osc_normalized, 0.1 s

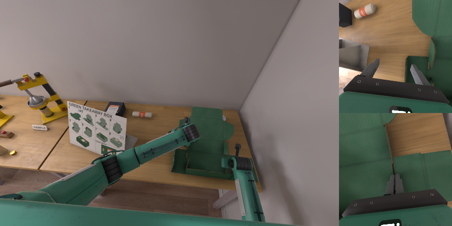R 502 -310 902, 41 -3 -91, -4 -100 1, 2. L 563 18 1017, 30 39 -87, -19 -87 -45, 90. Base. Camera 133 6 1732, 67 5 -74, 7 -100 0

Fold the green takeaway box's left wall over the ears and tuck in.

[0.000, 0.000, 0.000, 0.000, 0.000, 0.000, 1.00, 0.027, -0.087, -0.006, -0.100, 0.035, 0.028, -0.64, 0.000, 0.000, 0.000]
